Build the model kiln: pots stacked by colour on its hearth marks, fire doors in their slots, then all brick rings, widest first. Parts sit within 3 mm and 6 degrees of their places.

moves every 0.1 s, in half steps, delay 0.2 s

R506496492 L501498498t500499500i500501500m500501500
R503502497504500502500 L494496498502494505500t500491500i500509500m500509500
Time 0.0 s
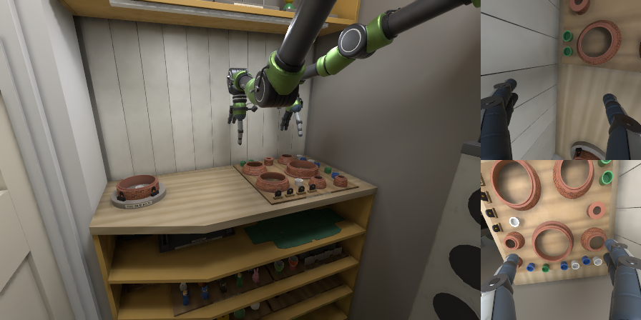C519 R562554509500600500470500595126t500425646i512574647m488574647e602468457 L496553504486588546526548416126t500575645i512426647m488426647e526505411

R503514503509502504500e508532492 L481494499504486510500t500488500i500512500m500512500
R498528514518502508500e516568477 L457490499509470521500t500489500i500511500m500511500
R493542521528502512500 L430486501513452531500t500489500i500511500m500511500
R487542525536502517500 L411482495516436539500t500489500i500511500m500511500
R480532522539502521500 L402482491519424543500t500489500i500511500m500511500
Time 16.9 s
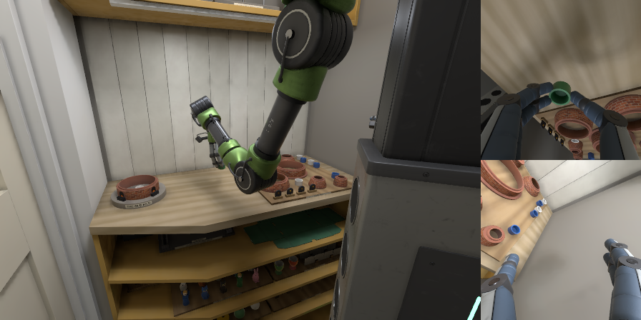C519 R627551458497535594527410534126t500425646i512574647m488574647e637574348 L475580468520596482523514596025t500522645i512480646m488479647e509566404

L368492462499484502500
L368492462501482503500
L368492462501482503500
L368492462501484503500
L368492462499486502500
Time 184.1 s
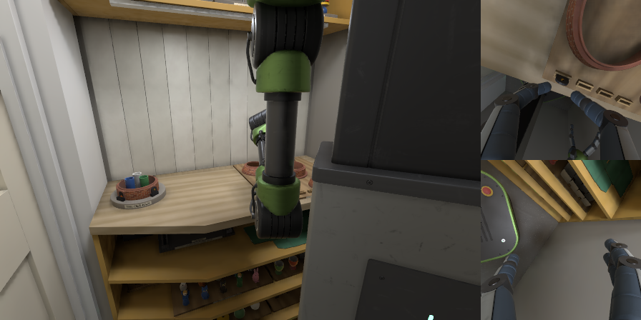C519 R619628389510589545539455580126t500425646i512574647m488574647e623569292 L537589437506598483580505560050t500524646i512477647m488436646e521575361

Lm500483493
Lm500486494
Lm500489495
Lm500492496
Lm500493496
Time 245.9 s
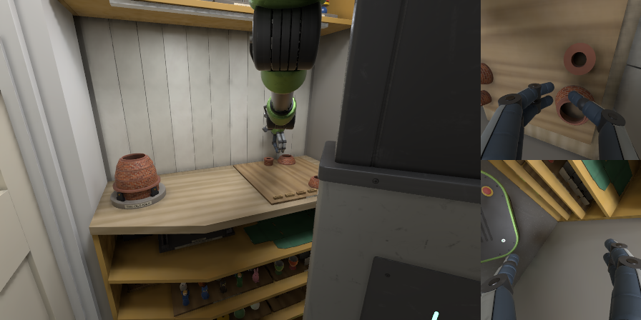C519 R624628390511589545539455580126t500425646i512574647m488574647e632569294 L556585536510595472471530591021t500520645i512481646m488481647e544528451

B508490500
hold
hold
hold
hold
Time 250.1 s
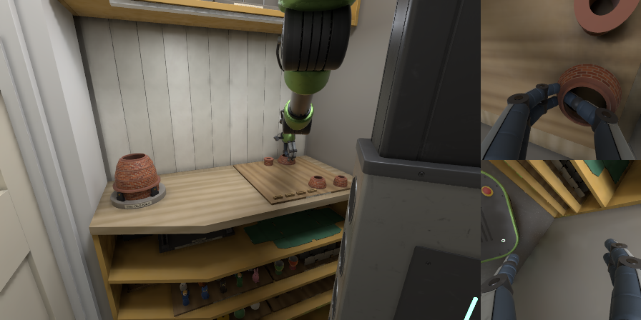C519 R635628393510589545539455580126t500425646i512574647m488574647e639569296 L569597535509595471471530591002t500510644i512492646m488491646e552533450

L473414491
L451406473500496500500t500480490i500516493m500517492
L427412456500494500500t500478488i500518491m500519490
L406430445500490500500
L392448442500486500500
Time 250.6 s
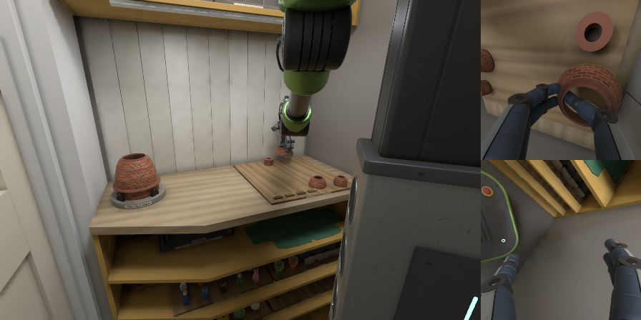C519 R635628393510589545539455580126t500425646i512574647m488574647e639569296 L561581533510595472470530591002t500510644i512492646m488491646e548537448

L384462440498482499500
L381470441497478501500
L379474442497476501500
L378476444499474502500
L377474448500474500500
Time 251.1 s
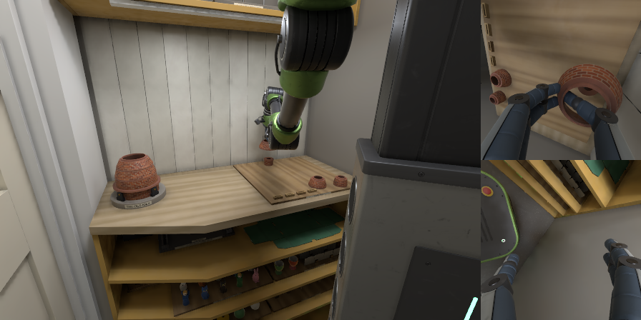C519 R635628393510589545539455580126t500425646i512574647m488574647e639569296 L537572521514595473458530585001t500510644i512492646m488492646e536547440

L376474450500474500500
L375474452500474500500
L376476454499474502500
L375476456499474502500
L376476459499474502500
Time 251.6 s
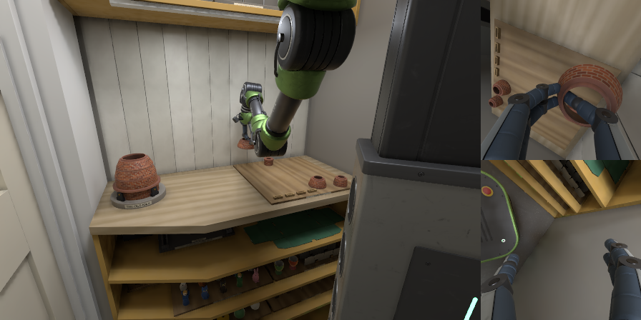C519 R635628393510589545539455580126t500425646i512574647m488574647e639569296 L509567510519595477442530575001t500510644i512492646m488492646e524550436

L374474458499476502500
L374474458500476500500
L375474456500474500500
L377474452500474500500
L379474447499474502500
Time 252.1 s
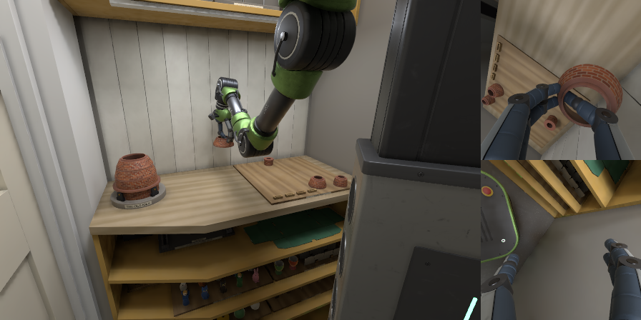C519 R634628393510589545539455580126t500425646i512574647m488574647e639569296 L482562502523595480428530563001t500510644i512492646m488492646e511548433

L381472441499474502500
L387474433499474502500
L393474424501474503500
L399474416501474503500
L404472408500474500500
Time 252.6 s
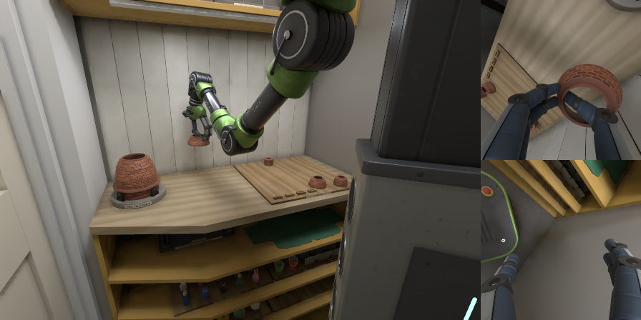C519 R634628393510589545539455580126t500425646i512574647m488574647e639569296 L456557489527595485417530547001t500510644i512492646m488492646e497546429

L411474402500474500500
L414474401500476500500
L411474402499476502500
L407474407499478502500
L400474412499482502500
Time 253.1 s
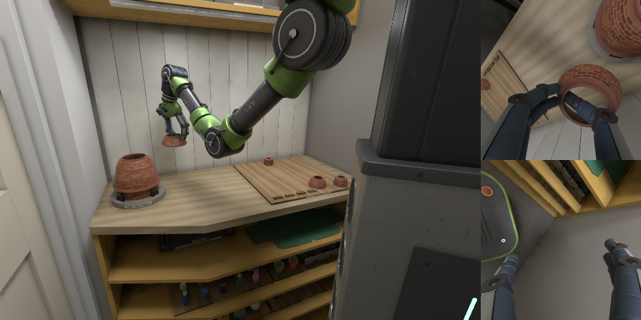C519 R634628393510589545539455580126t500425646i512574647m488574647e639569296 L436552469529595491410530530001t500510644i512492646m488492646e486545421

L396478422500486500500
L401486432500490500500
L412498446
L440512462
L465518479
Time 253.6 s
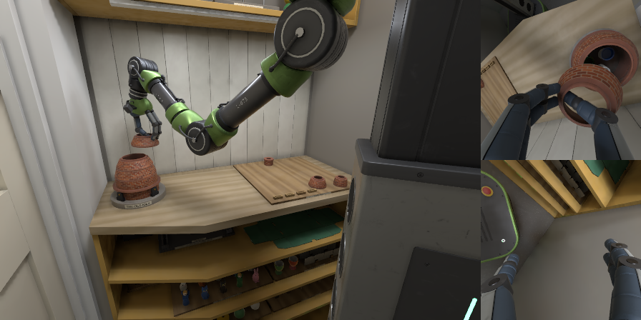C519 R634628393510589545539455580126t500425646i512574647m488574647e639569296 L414549453530595493407531521001t500510644i512492646m488492646e474539414

L487516490
hold
hold
hold
hold
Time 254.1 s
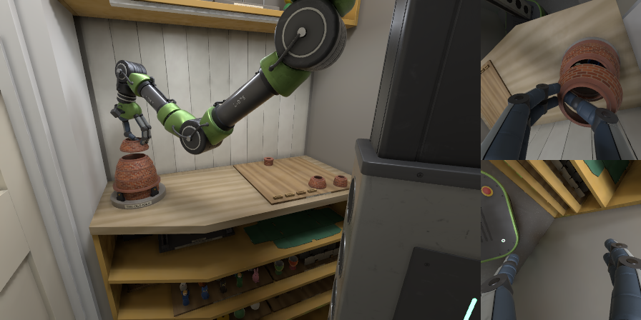C519 R634628393510589545539455580126t500425646i512574647m488574647e639569296 L410552451530595493407531521001t500510644i512492646m488492646e472538412

hold
hold
Lm500520490
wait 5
L503496497
hold
hold
hold
L500506489499500497500
L497514481498500495500
L497522477499500493500
L498522480
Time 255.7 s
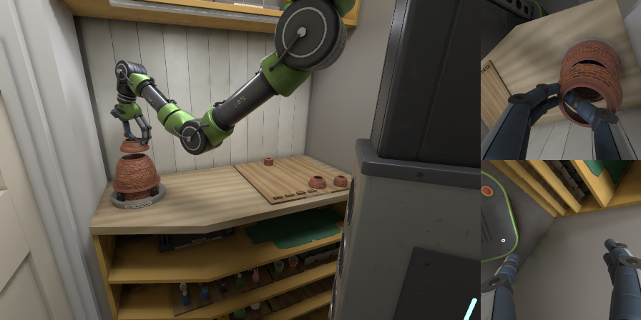C519 R634628393510589545539455580126t500425646i512574647m488574647e639569296 L410553450531595493407532520001t500510644i512492646m488492646e472539411

L499522487499500497500
L500518494
L501514498
L501510498
L501506498
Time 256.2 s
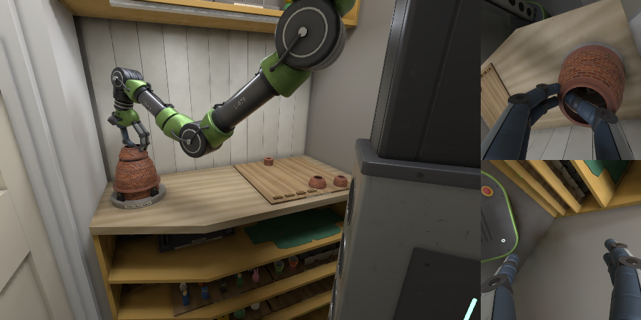C519 R634628393510589545539455580126t500425646i512574647m488574647e639569296 L409558447534594492408534520001t500510644i512492646m488492646e473540410

hold
hold
hold
Lt500484492i500513494m500516492
Lt500494498i500505498m500505498
Lt500501500i500499500m500499500
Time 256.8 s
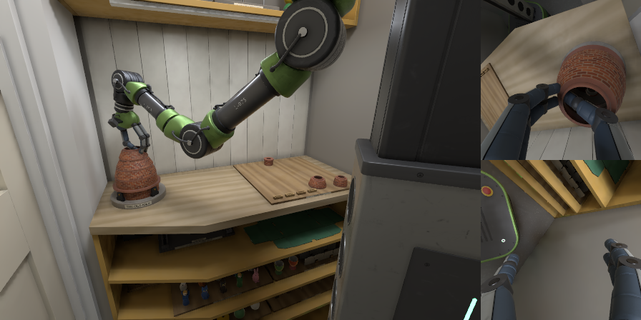C519 R634628393510589545539455580126t500425646i512574647m488574647e639569296 L409559447534594492408534520001t500510644i512492646m488492646e473540410

Lt500502500i500498500m500498500
Lt500503500i500497500m500497500
Li500497500m500497500
hold
Li500497500m500497500
Lt500501500i500497500
L496488498m500498500
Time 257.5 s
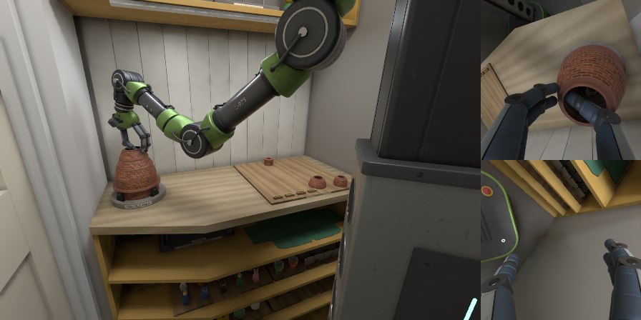C519 R634628393510589545539455580126t500425646i512574647m488574647e639569296 L409559447533594492408534520011t500515645i512487646m488487646e473540410

L489474500t500502500
L480460502m500499500
L479452504502500501500
L490446502507500509500
L509446499514500523500
L541454500519504532500
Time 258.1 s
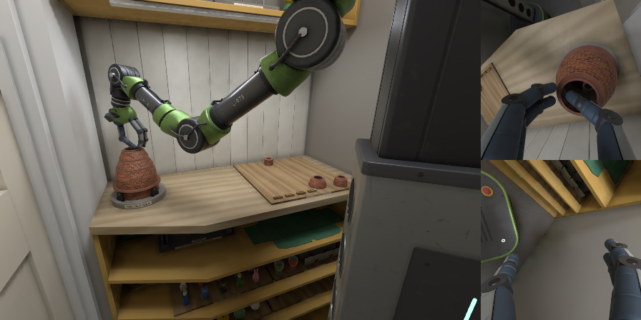C519 R634628393510589545539455580126t500425646i512574647m488574647e639569296 L406553448533594492408534520014t500517645i512485646m488485646e469535411

L573466502522506535500
L604486507521508533500
L622506510517506527500
L631520509514506519500
L632528510512504514500
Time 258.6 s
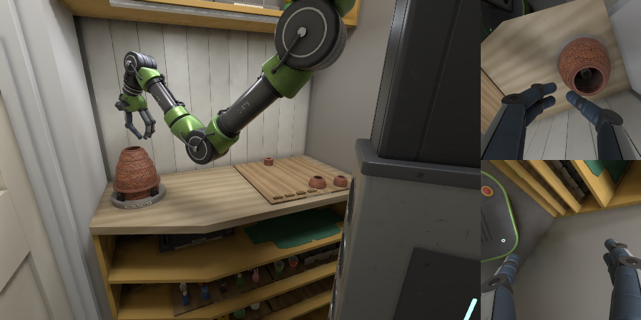C519 R635628393510589545539455580126t500425646i512574647m488574647e639569296 L418546449510599506404508526014t500517645i512485646m488485646e483551408

L632532510510502508500
L632532510508502506500
L631532509507502503500
L630532511506504500500
L630532511504506500500
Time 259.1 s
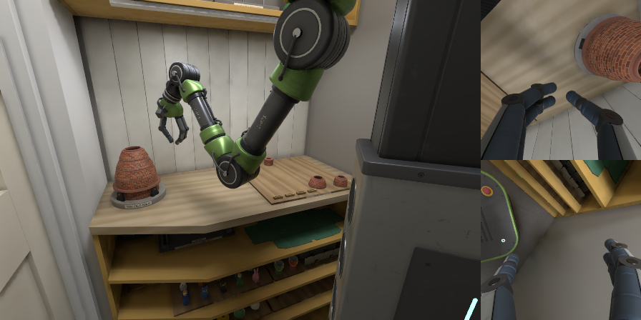C519 R635628393510589545539455580126t500425646i512574647m488574647e639569296 L449553453500599515404496529014t500517645i512485646m488485646e505565402

L630532511503508497500
L630532511503510497500
L628532511502510496500
L628530511500512496500
L628530511498516495500
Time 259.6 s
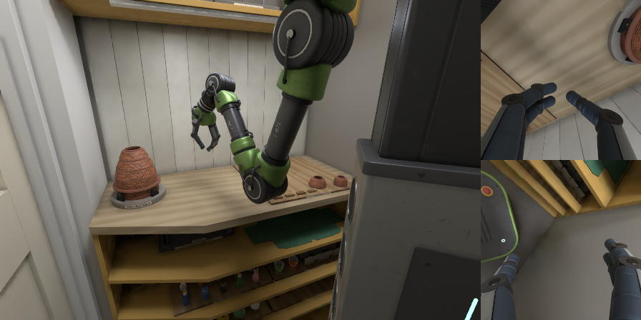C519 R635628393510589545539455580126t500425646i512574647m488574647e639569296 L474559455501598517406495534014t500517645i512485646m488485646e523572393

L630532511497518497500
L628532511497520497500
L627532512497520497500
L627530512496522498500
L629532513496524498500
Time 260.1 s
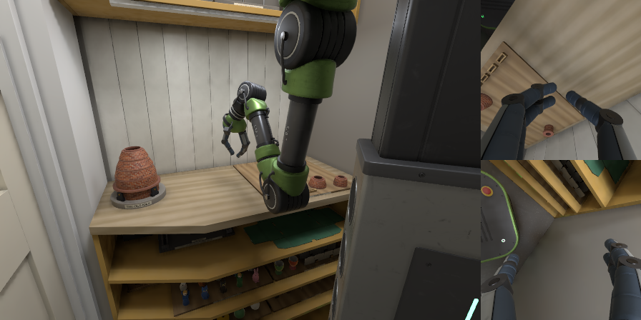C519 R635628393510589545539455580126t500425646i512574647m488574647e639569296 L502567458505599515411498545014t500517645i512485646m488485646e533575384

L629532513496526500500
L630532511496526500500
L628532511496526500500
L628532511497524503500
L627532512497524503500
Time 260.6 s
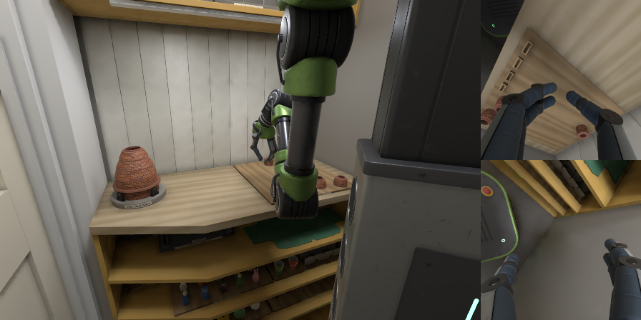C519 R635628393510589545539455580126t500425646i512574647m488574647e639569296 L531574461507599511420499560014t500517645i512485646m488485646e537575379

L629532513498524504500
L629532513497524503500
L629532513496524505500
L627530512493524506500
L616528512493522506500
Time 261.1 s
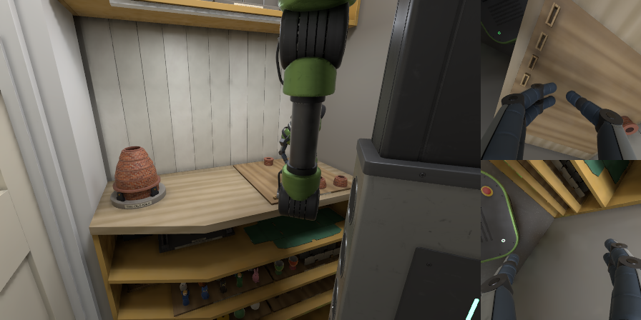C519 R635628393510589545539455580126t500425646i512574647m488574647e639569296 L559581464504600507432498574014t500517645i512485646m488485646e541575383

L604524511493520506500
L579518507494516504500
L555512504495512502500
L528506501
hold
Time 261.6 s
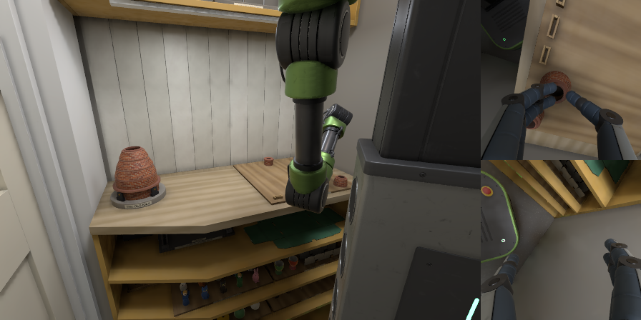C519 R635628393510589545539455580126t500425646i512574647m488574647e639569296 L581587466500600501444499583014t500517645i512485646m488485646e548573390

hold
hold
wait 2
L496500498
hold
hold
